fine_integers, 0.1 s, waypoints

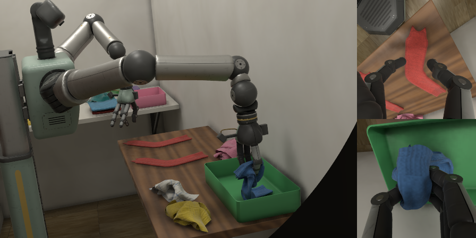R 574 -613 117, 3 -11 -99, 7 99 -11, 4, tips 0 -9 143, 23 8 145, 0 13 146, -23 9 145. L 367 188 108, 0 -1 -100, 72 69 0, 36, tips 0 28 145, 23 -102 129, 0 -26 147, -23 -103 129. Base. Camera -3 -1859 686, 27 92 -27, 95 -30 -9
57366,-61296,11731,1074,31039,-1708,437,0,-928,14287,2303,840,14539,0,1279,14607,-2303,896,14548,36686,18839,10815,12276,28868,-57,3590,0,2770,14509,2303,-10239,12891,0,-2590,14667,-2303,-10283,12902,0,0,0

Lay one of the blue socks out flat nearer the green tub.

57404,-60230,14525,1213,31235,-1871,0,0,-659,14179,2303,732,14519,0,1087,14579,-2303,696,14548,36696,18878,10806,12285,28903,-71,3578,0,2636,14433,2303,-10200,12978,0,-2627,14675,-2303,-10238,12957,5,9,1
